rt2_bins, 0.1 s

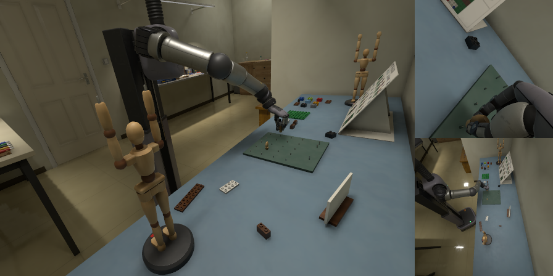R 573 -19 773, 0 0 -100, 87 -50 0, 0, tips 13 30 105, 14 48 106, 5 37 58, -8 35 51. Base. Camera 432 -922 1143, -22 89 -40, 98 19 -12

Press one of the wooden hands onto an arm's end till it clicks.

0 126 126 130 128 128 128 255 128 128 128 128 128 128 128 128 128 128 128 128 128 128 128
